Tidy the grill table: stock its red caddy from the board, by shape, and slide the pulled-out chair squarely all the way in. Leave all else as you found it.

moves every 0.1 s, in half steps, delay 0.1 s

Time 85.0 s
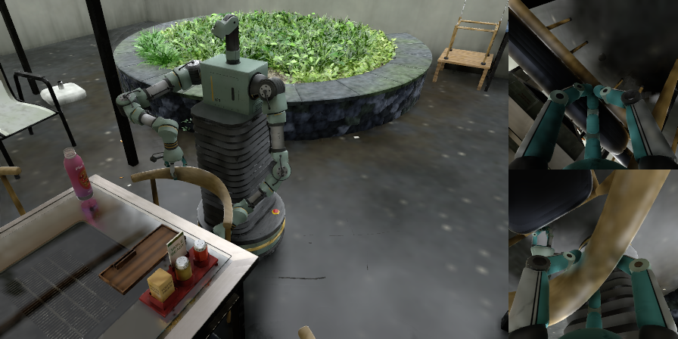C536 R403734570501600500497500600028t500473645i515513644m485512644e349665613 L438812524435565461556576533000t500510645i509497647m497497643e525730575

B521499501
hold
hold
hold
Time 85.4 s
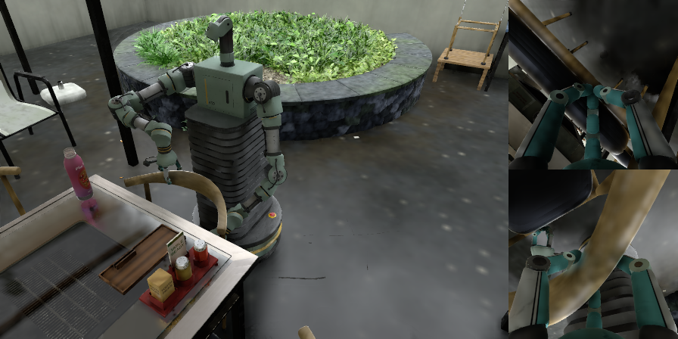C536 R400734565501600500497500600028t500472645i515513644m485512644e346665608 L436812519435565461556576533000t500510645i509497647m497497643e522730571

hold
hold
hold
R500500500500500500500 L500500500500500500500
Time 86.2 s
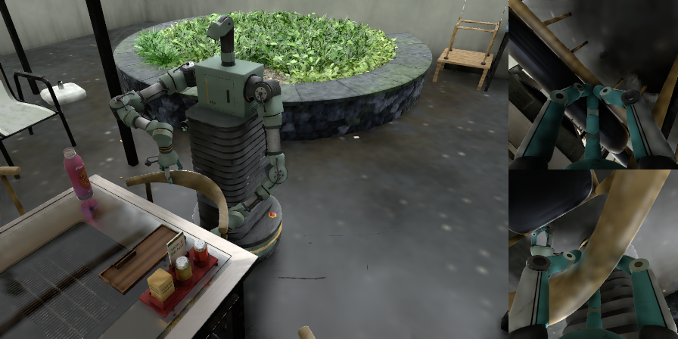C536 R401735566501600500497500600028t500473645i515513644m485512644e346666609 L437812521435565461556576533000t500509645i509496646m497497643e522730572

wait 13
R495496491
hold
hold
hold
hold
L495496491
R492496488 L492496488m496496502
R489498485 L489496485
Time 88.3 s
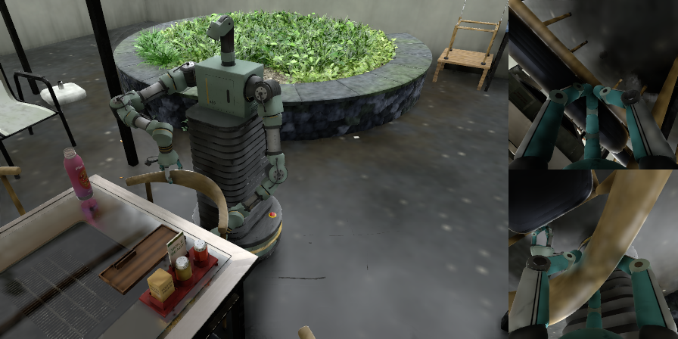C536 R401735567501600500497500600028t500473645i515513644m484512644e346666609 L437812521435565461556576533000t500509645i510496646m498497642e522730572

R488498481 L488498481i497501498
R485498477 L485498477
R485498477 L484500476
R484500476 L482500474
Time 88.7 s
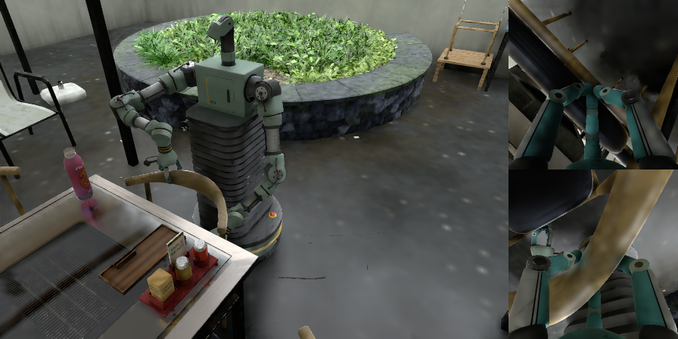C536 R400734565501600500497500600028t500474645i514514644m484513644e346666609 L436812519435565460556576533000t500509645i510496646m498497642e521730571

R483502478 L482500476
R486500481 L485498477
R487496483 L485496479500500500500
R487496483 L485496479
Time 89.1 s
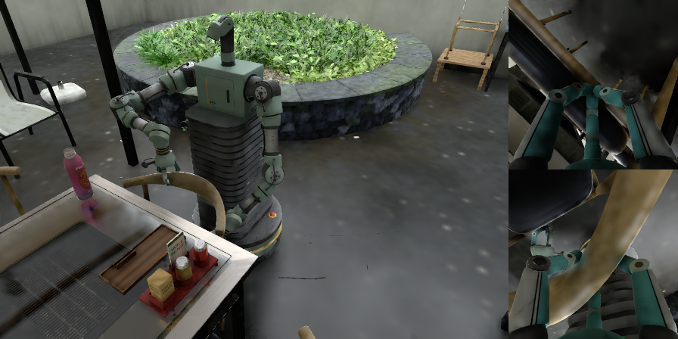C536 R398735563501600500497500600028t500473645i515513644m484513644e346666609 L434813517435565461556576533000t500509645i510496646m498497642e518729568

R488496483 L486496481
hold
hold
L493496490
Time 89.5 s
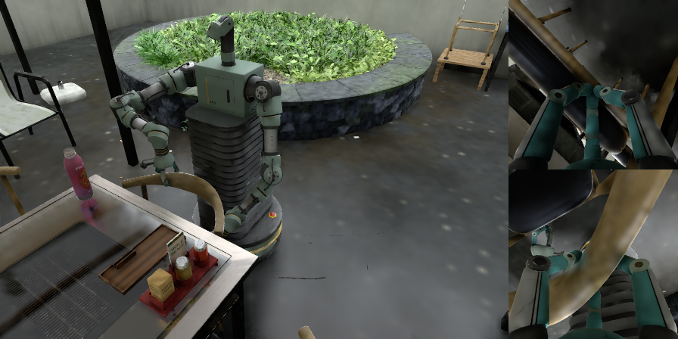C536 R398735561501600500497500600028t500473645i515513644m484513644e346666608 L433813515435565460555576533000t500509645i510496646m498497642e516729568

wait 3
R496492493t500517493i497489497m504486496 L497496497
R496488493t500505498i500496499m501496499 L500494500
R496484493t500499500i501500500m499500500 L505496509
R496480495t500497500i503500500m498500500 L513494515
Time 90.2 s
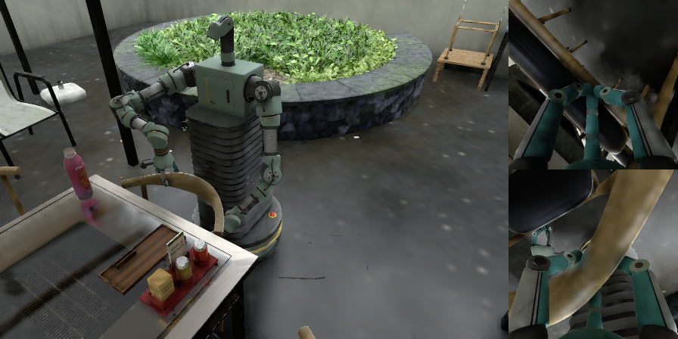C536 R397735561501600500497500600030t500473645i514516644m484515645e346666608 L433813516435565460555576533000t500509645i510496646m498497642e516729568

R497476497t500496500i504499500m497499499 L528484525
R499468496498498501500t500495501i505499500m496498499 L545474532i497501499
R501440496t500486501i518503501m485504500 L559466536t500490496i488506493m508504495
R503406497t500488502i522503501m483505500 L564462537t500483490i480511484m519511485
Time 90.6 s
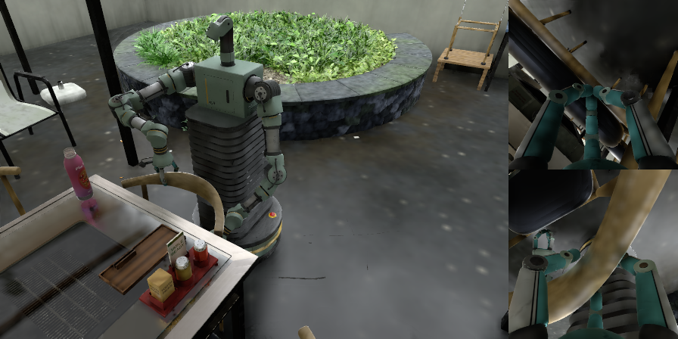C536 R397732561501600500496500600050t500466645i523523645m475522646e345663608 L438811520435565461556576533000t500507644i508497645m495494644e525730571

R509384508t500492501i521502500m483504500 L565458528t500507502i504498502m493496503
R518378524i515500500m487501500 L561458521t500506503i504498503m493497504
R524390539t500499500i505498500m496498500 L556458512t500506502
R529406548i497498501m502497501 L549460510t500502501i500499501
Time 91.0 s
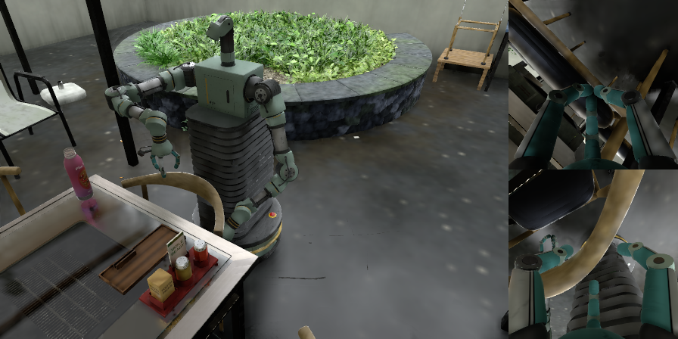C536 R399715563501600499496501600078t500458646i544523646m458524646e344650607 L447805523435565461556576533008t500511646i510495647m490491646e538728574

R527426546i494498501m505498501 L542464508t500499500i498501500m500501500
R523444541 L536470508i497501500m502502500
R515464529i497499500m502499500 L525478505t500498500i497502500m498500500
Lt500497500i496502500m498500500
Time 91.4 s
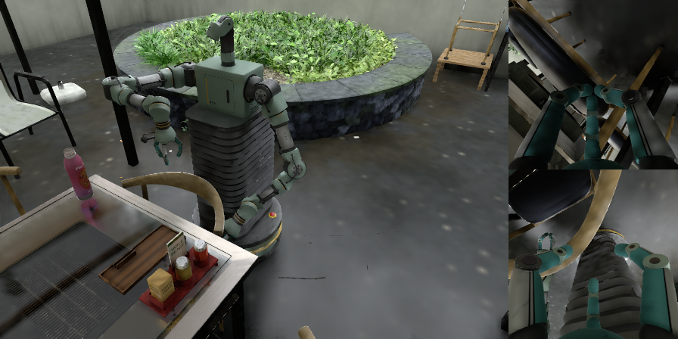C536 R402706569501600499496501600071t500457646i538522647m462522647e344641608 L453800524435565461556576533005t500510646i508496647m490492647e545725575

R505490509 Lt500497500m498500500
Lt500497500
Lt500499500i498501499
Lt500497498i494504496m504503498
Lm505503498
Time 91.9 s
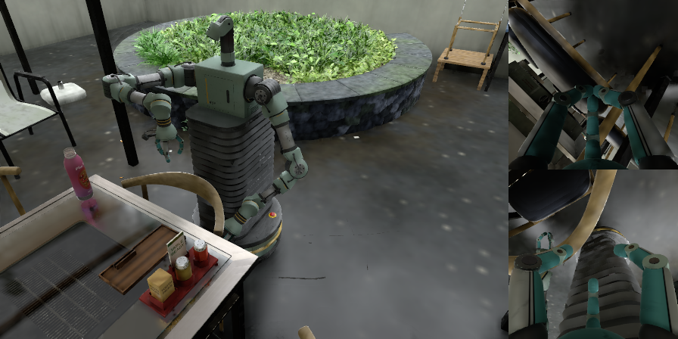C536 R403705570501600500496500600070t500457646i538521647m462522647e344640608 L454800524435565461556576533003t500508647i506496647m489493646e546725575

Lm504503498
hold
hold
Lt500498499m502501499
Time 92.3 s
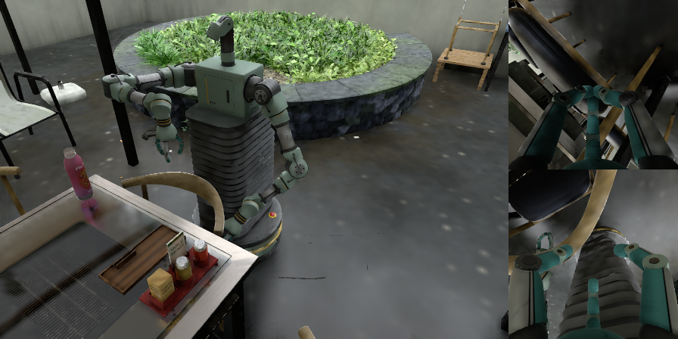C536 R403705570501600500496500600070t500457646i538521647m462522647e344640608 L454800524435565461556576533000t500508646i505497647m491495645e546725575

hold
hold
hold
Li496503497
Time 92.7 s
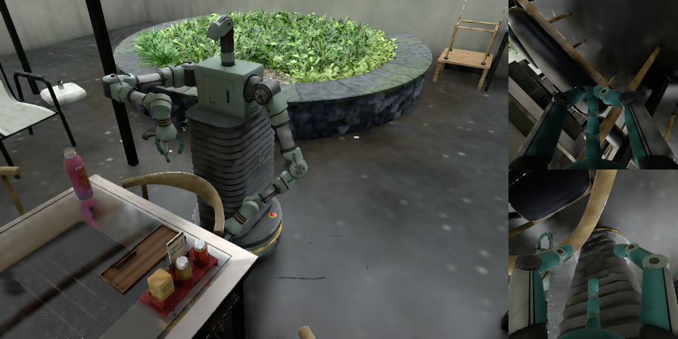C536 R403705570501600500496500600070t500457646i538521647m462522647e344640608 L454800524435565461556576533000t500508646i505497647m491495645e546725575

hold
hold
hold
hold
Lt500499499
hold
Li496502498
Li496502498
Lt500498499
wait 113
Lt500499499
hold
hold
hold
Lt500498499
done
